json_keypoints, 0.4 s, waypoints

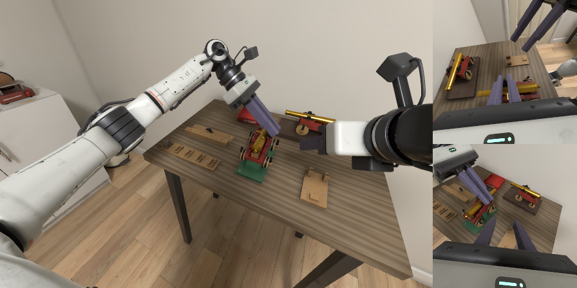R 516 -70 140, 69 24 -68, 33 -94 0, 50. L 589 32 112, -7 -74 -67, -100 10 0, 13. Base. Head 22 39. Camera 148 32 389, 72 29 -63, 37 -93 0
{"right": {"points": [432.4, -98.8, 221.0, 504.2, -36.9, 139.4, 527.3, -102.8, 139.7]}, "left": {"points": [597.4, 120.8, 191.9, 572.4, 33.7, 111.5, 605.2, 30.4, 111.6]}, "base": [0.0, 0.0, 0.000], "head": [0.384, 0.682]}

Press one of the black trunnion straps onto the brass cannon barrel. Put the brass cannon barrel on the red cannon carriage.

{"right": {"points": [433.2, -98.8, 221.2, 505.0, -36.9, 139.6, 528.0, -102.8, 139.9]}, "left": {"points": [597.5, 119.8, 196.3, 578.9, 33.1, 114.8, 598.8, 31.2, 114.7]}, "base": [0.0, 0.2, 0.001], "head": [0.385, 0.682]}
